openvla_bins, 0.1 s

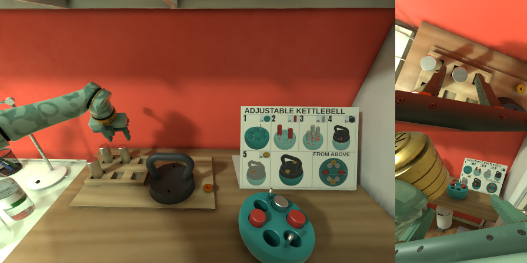R 322 300 -74, -23 -33 91, 89 -45 6, 110. L -303 24 648, -6 56 83, 99 -6 11, 56. Base. Head 22 31. Camera 501, 0 -86 -52

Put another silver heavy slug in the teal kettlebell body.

128 128 128 128 128 128 255 128 128 128 128 128 128 131 128 128 128 128 128
